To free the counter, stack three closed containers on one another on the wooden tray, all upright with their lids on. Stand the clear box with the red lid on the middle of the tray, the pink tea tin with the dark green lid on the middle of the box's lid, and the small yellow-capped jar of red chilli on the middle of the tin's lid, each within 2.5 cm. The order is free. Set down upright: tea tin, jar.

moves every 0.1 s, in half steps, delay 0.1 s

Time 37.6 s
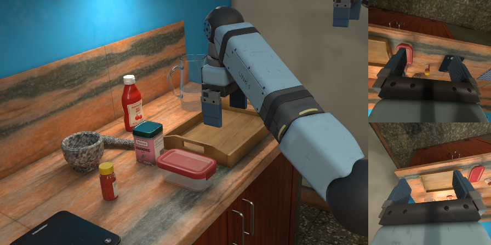C524 R606558530500600500442500418094e657552607 L517584444500600500442500418094e557581363

hold
L499504506500508502500
L498510514503520504500
L498518527505534507500
L497522535506548511500
L495524537504556514500
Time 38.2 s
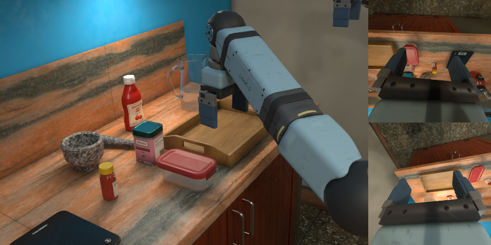C524 R606558530500600500442500418094e657552607 L516587448496600503427499431094e556582364

L495526537504558516500
L495528537503558518500
L495528535501558518500
L495528535501558518500e497504505
L495530537499558518500e498504502
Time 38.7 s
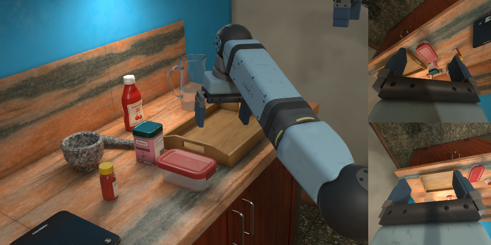C524 R606558530500600500442500418094e657552607 L515595459483598512402485486094e555585366

L495530535497558521500
L495530533497556521500
L495530533495556521500
L495530531493556523500
L497532531492556526500
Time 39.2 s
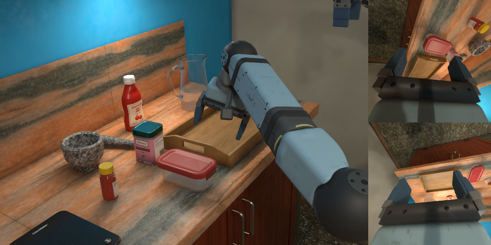C524 R606558530500600500442500418094e657552607 L513604469472594520414466539094e554588367

L496532529492554526500
L494532529490554526500
L494532529488554526500e498502502
L494532529486552526500
L494532527486552528500
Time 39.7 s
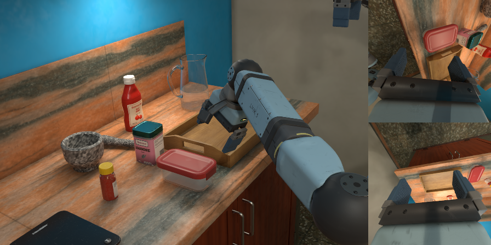C524 R606558530500600500442500418094e657552607 L512612476462589526451457576094e553590368

L496534525486552530500
L495534523484550531500
L495534523482548531500
L493536523480548531500
L493536521481548533500
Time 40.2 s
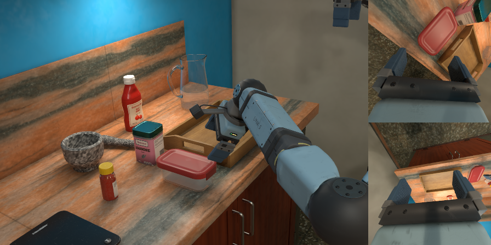C524 R606558530500600500442500418094e657552607 L511621483452581534506464593094e553592370

L495534519479546534500
L497534519479542534500
L495532519479540534500
L494528515482534527500
L497518509487524518500
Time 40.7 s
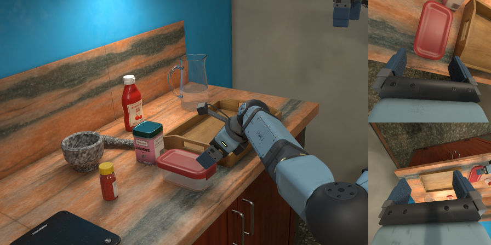C524 R606558530500600500442500418094e657552607 L509631489443571541553495584094e552596372

L499510504494512511500
L498506502499504504500
hold
hold
hold
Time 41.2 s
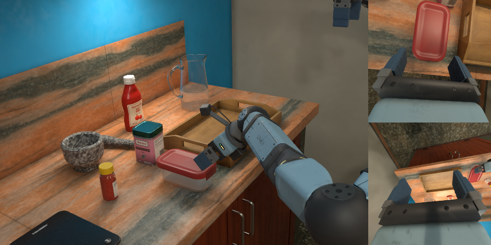C524 R606558530500600500442500418094e657552607 L509633490442570542558500581094e552596372

L500522502
L500548502e499508504
L498566502
L497570505
L487566510
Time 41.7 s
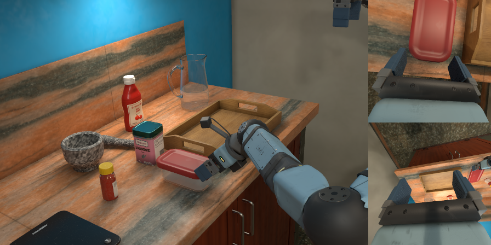C524 R606558530500600500442500418094e657552607 L508644490442570542558500581094e552598373

L476552518
L476538518
L482524513
L491512507
L496504503
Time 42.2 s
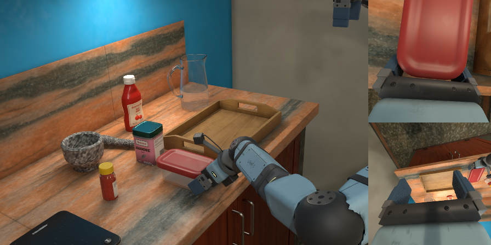C524 R606558530500600500442500418094e657552607 L503656494442570542558500581094e550604379

hold
L500500500500500500468
hold
hold
hold
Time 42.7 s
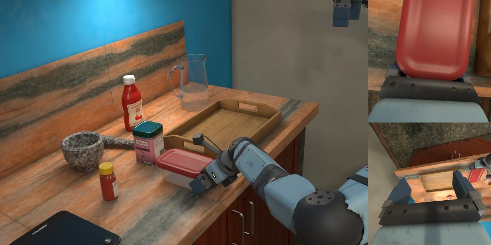C524 R606558530500600500442500418094e657552607 L503656494442570542558500581078e550604379

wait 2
L500480500
L500462500
L500458500
L500464500
L500478500
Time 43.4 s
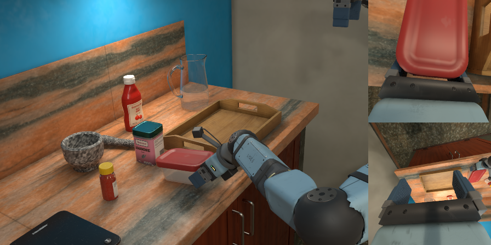C524 R606558530500600500442500418094e657552607 L503650494442570542558500581078e550602378

hold
hold
L500484500
L500468500
L500460500
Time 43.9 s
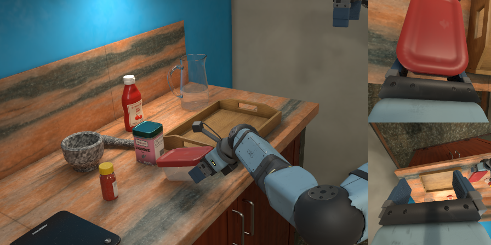C524 R606558530500600500442500418094e657552607 L503645494442570542558500581078e550600378

L500460500
L500460500
L500458500
L500462500
L500470500
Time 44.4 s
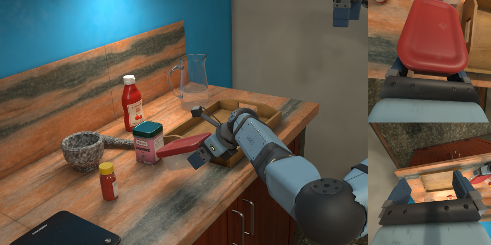C524 R606558530500600500442500418094e657552607 L503635494442570542558500581078e550597377

L500484500
L500494500
hold
hold
L503480504
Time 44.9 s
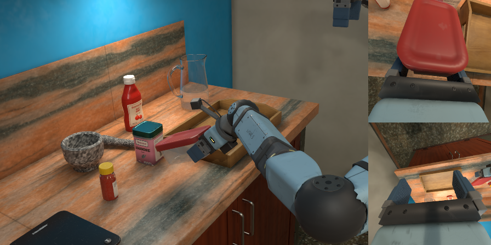C524 R606558530500600500442500418094e657552607 L503631494442570542558500581078e550595377

L504458514
L514450538e485484533
L524456565e476486558
L531464586e472488579
L535470596
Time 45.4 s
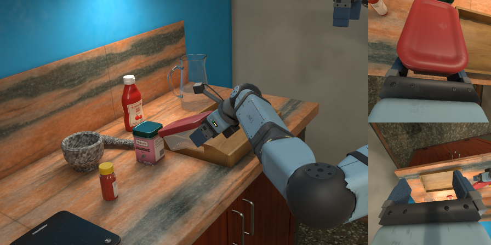C524 R606558530500600500442500418094e657552607 L506621502442570542558500581078e547593384

L537476600
L537484600
L536494594
L533502584
L530510576
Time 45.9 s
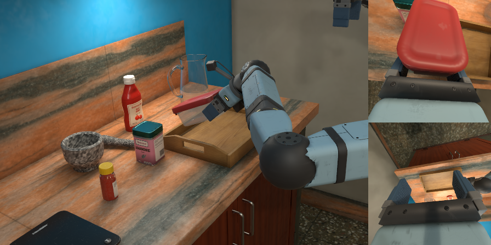C524 R606558530500600500442500418094e657552607 L516616529442570541558500581078e541592410

L527516573
L527524571
L527528569
L527530569
L526532567
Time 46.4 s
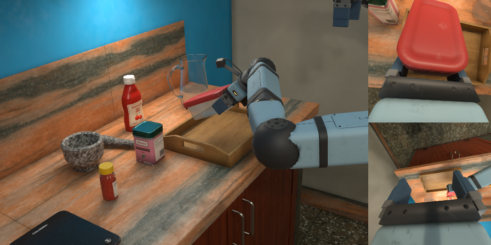C524 R606558530500600500442500418094e657552607 L524621550442570541558500581078e541595431

L526534567
L524532563e516510564
L520526552
L516518538
L509510519
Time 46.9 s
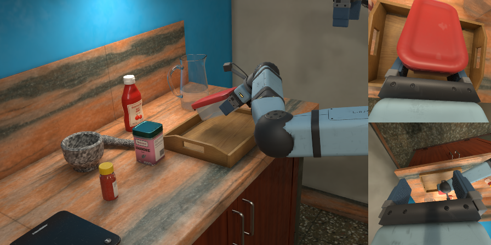C524 R606558530500600500442500418094e657552607 L530630567442570541558500581078e545598448

L503502506
hold
L500498500
L500502500
L500516498
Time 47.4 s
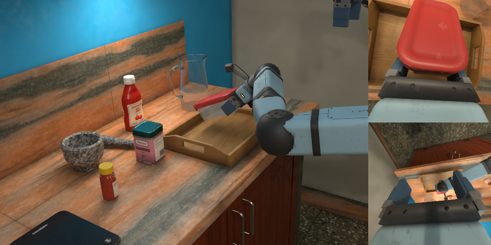C524 R606558530500600500442500418094e657552607 L531632570442570542558500581078e546599451

L502532498
L502540498
L504542497
L509542495500498500500
L515536492
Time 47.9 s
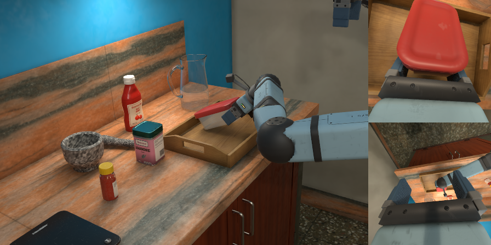C524 R606558530500600500442500418094e657552607 L532641569442570541558500581078e547604451

L518532487
L516532487
L513532490
L511528492
L509524493
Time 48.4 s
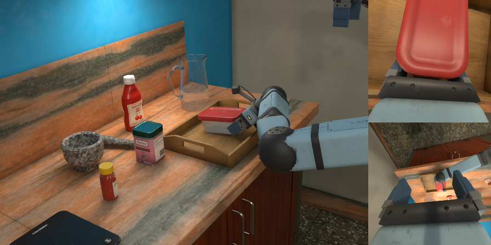C524 R606558530500600500442500418094e657552607 L536650566442570541558500582078e547609449

L507520495
L504510497
hold
L500500500
hold
L500500500500500500516
hold
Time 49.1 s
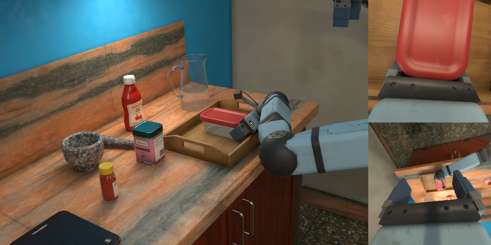C524 R606558530500600500442500418094e657552607 L537654565442570541558500582078e548611448

hold
hold
hold
hold
L511486490
L526470482
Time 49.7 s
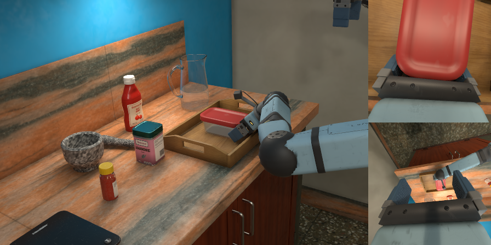C524 R606558530500600500442500418094e657552607 L538653565442570541558500582094e548611448

L537454474
L538442468
L513430468500498502500
L483424468
L448436465503496504500
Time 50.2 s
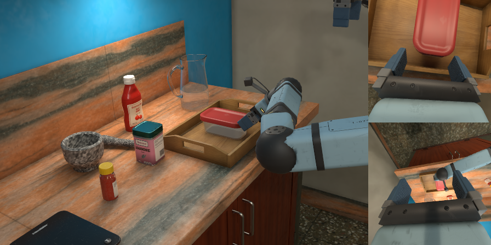C524 R606558530500600500442500418094e657552607 L544638557441569541557500582094e545605443

L424460463503496504500
L413476461503496504500e488476447
L409486459
L409490457501498504500
L409492457503496504500
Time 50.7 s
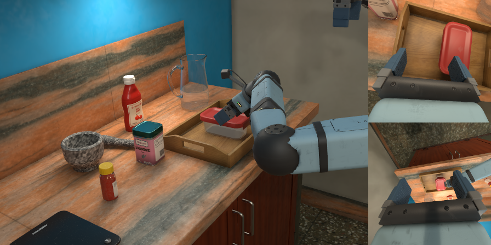C524 R606558530500600500442500418094e657552607 L522629547438567541555500584094e541598429

L409494459503496504500
L409496459503496504500
L409494457503496504500
L409494457503498504500
L415494460503498504500
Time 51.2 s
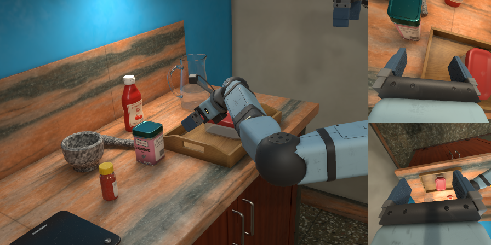C524 R606558530500600500442500418094e657552607 L494627534434563540552500586094e541597416

L424496465501496504500
L446498476
L465498485502498502500
L482498491
L491498495
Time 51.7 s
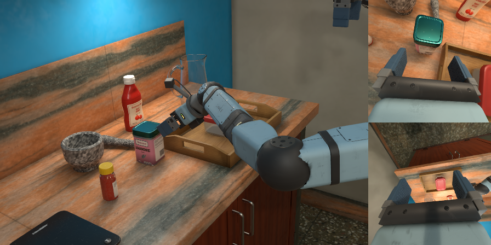C524 R606558530500600500442500418094e657552607 L481626528432562540550500587094e541597414

hold
L500500500
hold
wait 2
L492514503
L483532507500502500500
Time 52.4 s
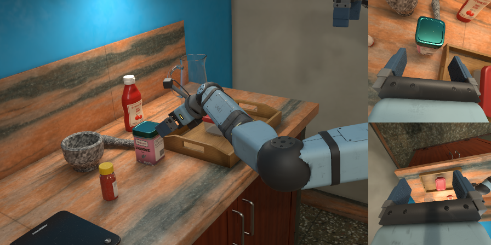C524 R606558530500600500442500418094e657552607 L480626527432561540550500587094e541597413

L475548512500504500500
L470556515
L468556517500502500500
L468550515
L470538517500502500500
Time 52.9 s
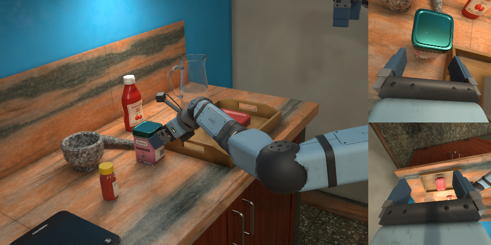C524 R606558530500600500442500418094e657552607 L472640531433562541552500586094e542603421

L472530516
L478522515
L483514511500500500464e501498522
L491506505
L496500501
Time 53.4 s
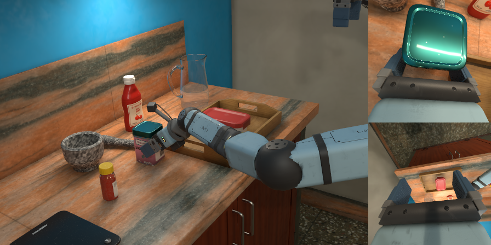C524 R606558530500600500442500418094e657552607 L466647535433562541553500585094e542605427

L500502500
hold
hold
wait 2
L500480500
L502456502
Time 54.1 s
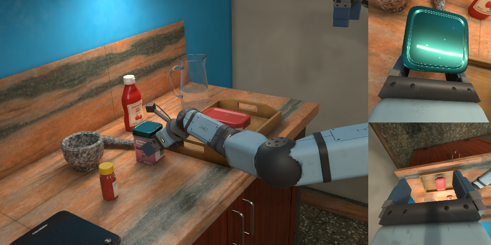C524 R606558530500600500442500418094e657552607 L466646535433562541552500585073e542604428

L514428510500506502500
L531414518500514502500
L544412526500524500500
L556422534500530500500
L569434542500532500500
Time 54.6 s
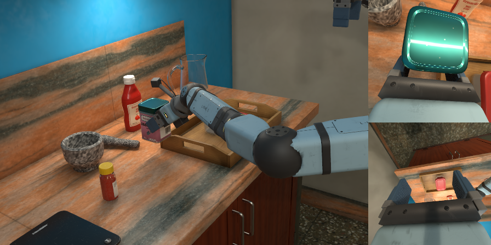C524 R606558530500600500442500418094e657552607 L473627540439562550563500577073e541597425

L580444547500530500500
L586456550502528500500
L589466551502526500500
L591476551500526500500e500484514
L593482553500526500500
